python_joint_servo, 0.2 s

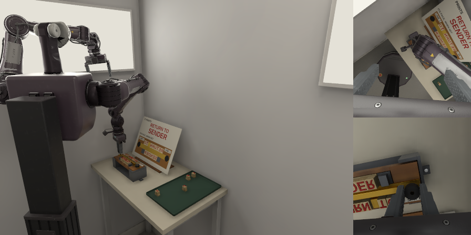R joints 94 16 -133 85 -49 7 -148, 488 -111 108, 0 0 -100, 79 62 0, 24. L joints 165 0 -131 88 -39 68 -165, 451 -42 613, 13 -9 -99, 9 -99 10, 110. Torso joints 869. Base. Camera -885 -577 738, 96 6 -28, 6 -100 -1
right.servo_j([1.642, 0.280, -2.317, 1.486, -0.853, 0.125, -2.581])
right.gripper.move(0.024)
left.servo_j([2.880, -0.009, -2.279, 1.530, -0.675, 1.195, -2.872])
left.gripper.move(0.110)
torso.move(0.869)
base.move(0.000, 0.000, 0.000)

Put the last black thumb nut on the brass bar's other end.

right.servo_j([1.640, 0.278, -2.317, 1.480, -0.853, 0.127, -2.582])
right.gripper.move(0.016)
